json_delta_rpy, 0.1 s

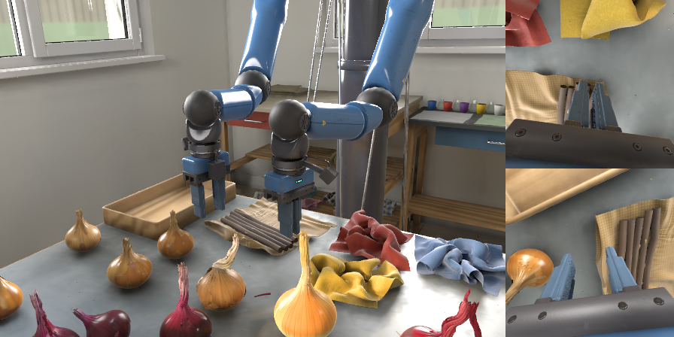R 604 -43 68, 0 1 -100, -99 15 0, 45. L 579 152 58, 0 0 -100, 98 -20 0, 10. Base. Camera 1262 589 452, -75 -58 -31, -60 80 -3

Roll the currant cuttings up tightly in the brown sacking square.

{"right": {"position": {"x": -2.5, "y": 1.3, "z": -1.2}, "rotation": {"roll": 0.0, "pitch": 0.0, "yaw": -0.2}, "grip": 0.45}, "left": {"position": {"x": 2.8, "y": -8.8, "z": -0.1}, "rotation": {"roll": 0.0, "pitch": 0.0, "yaw": 0.2}, "grip": 0.15}}
